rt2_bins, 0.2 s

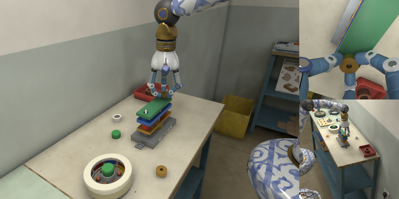R 530 56 124, 0 0 -100, 100 -4 0, 22, tips 0 -19 144, 16 9 144, -17 11 145. Base. Camera 252 610 431, 46 -75 -47, -86 -52 0

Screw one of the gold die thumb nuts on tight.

0 128 127 128 130 128 42 218 128 128 128 128 128 128 128 128 128 128 128 128
